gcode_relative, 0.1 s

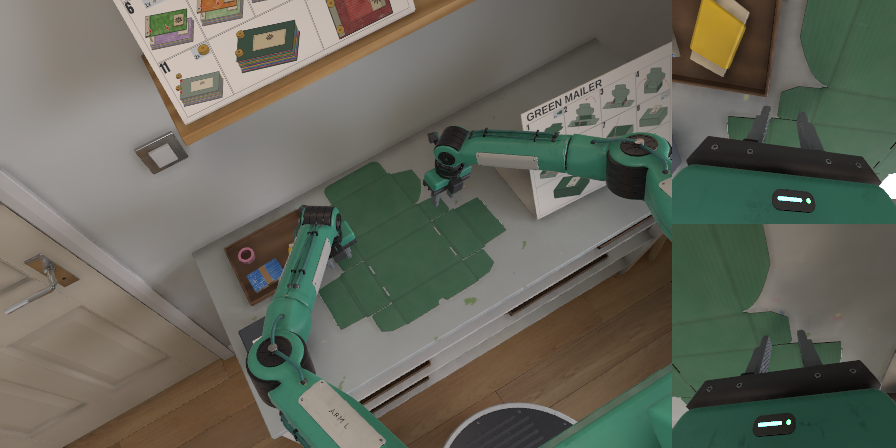R 735 -156 40, 0 8 -100, 3 -100 -8, 39. L 724 164 39, -1 -7 -100, 2 -100 7, 40. Base. Camera 181 282 1186, 48 -12 -87, -47 -87 -14

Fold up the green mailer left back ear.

T1 G91 G1 X-0.6 Y1.3 Z-7.2
T2 G91 G1 X0.2 Y-0.7 Z-7.4
